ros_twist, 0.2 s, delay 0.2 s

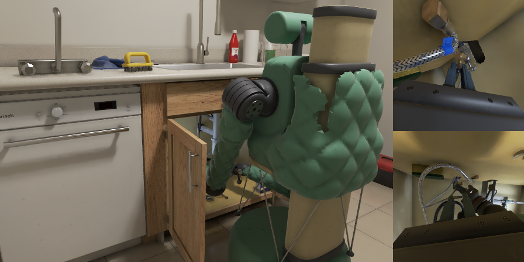R 723 -169 92, 92 12 -38, -24 93 -27, 20. L 923 -140 57, 72 -52 -46, 69 45 57, 12. Base. Camera -732 950 906, 82 -51 -28, -53 -85 1

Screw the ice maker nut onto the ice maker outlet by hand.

right_twist: {linear: {x: 0.000, y: 0.000, z: 0.000}, angular: {x: 0.00, y: 0.00, z: 0.00}}
right_gripper: {position: 0.020}
left_twist: {linear: {x: 0.001, y: 0.008, z: 0.001}, angular: {x: 0.40, y: 0.78, z: -1.10}}
left_gripper: {position: 0.007}
cmd_vel: {linear: {x: -0.001, y: -0.001}, angular: {z: -0.01}}
